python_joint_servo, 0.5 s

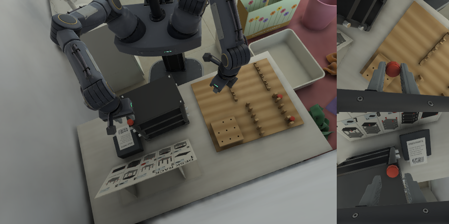R joints -7 58 36 47 -47 93 -160, 604 -51 343, -1 0 -100, 25 -97 0, 40. L joints -16 26 -39 96 8 60 29, 450 302 275, -2 -19 -98, -79 60 -10, 25. Torso joints 580. Base. Camera 853 252 1092, -34 -17 -93, -5 98 -17
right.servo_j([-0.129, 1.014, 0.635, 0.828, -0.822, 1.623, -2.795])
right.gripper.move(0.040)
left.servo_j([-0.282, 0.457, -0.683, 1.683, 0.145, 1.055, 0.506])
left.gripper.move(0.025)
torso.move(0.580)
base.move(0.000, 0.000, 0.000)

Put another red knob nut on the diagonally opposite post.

right.servo_j([-0.128, 1.014, 0.635, 0.830, -0.822, 1.621, -2.794])
left.servo_j([-0.709, 0.384, -0.865, 1.824, 0.100, 1.032, 1.254])
left.gripper.move(0.000)
